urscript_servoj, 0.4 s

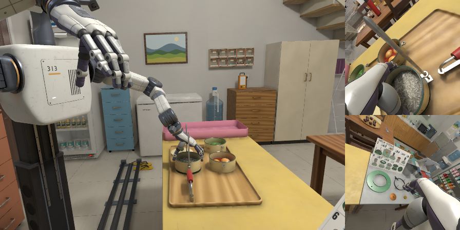R joints 93 53 -61 112 -108 98 -128, 536 -233 476, 0 0 -100, 100 0 0, 96, tips 15 -12 123, 21 106 124, 4 106 125, -13 107 122, -28 104 102. L joints 40 66 -73 113 27 -67 89, 465 341 58, -10 -5 -99, -88 -47 11, 96, tips 16 15 121, 21 -116 116, 4 -117 120, -13 -114 118, -28 -108 100. Torso joints 792. Base. Camera 844 -547 503, -44 87 -23, 90 44 -4
servoj([1.6247, 0.9277, -1.0589, 1.9492, -1.8832, 1.7111, -2.2323]) # right
rq_move(0) # right
set_thumb([0.015, -0.012, 0.123]) # right
set_index([0.021, 0.106, 0.124]) # right
set_middle([0.004, 0.106, 0.125]) # right
set_ring([-0.013, 0.107, 0.122]) # right
set_little([-0.028, 0.104, 0.102]) # right
servoj([0.7049, 1.1529, -1.2819, 1.9644, 0.4798, -1.1698, 1.5489]) # left
rq_move(0) # left
set_thumb([0.016, 0.015, 0.121]) # left
set_index([0.021, -0.116, 0.116]) # left
set_middle([0.004, -0.117, 0.120]) # left
set_ring([-0.013, -0.114, 0.118]) # left
set_little([-0.028, -0.108, 0.100]) # left
set_torso([0.792])
set_base([0.000, 0.000, 0.0000])

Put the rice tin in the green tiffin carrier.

servoj([0.7064, 1.1586, -1.2793, 1.9722, 0.4836, -1.1727, 1.5481]) # left
set_thumb([0.016, 0.023, 0.117]) # left
set_index([0.021, -0.124, 0.111]) # left
set_middle([0.004, -0.125, 0.114]) # left
set_ring([-0.013, -0.123, 0.112]) # left
set_little([-0.028, -0.117, 0.092]) # left
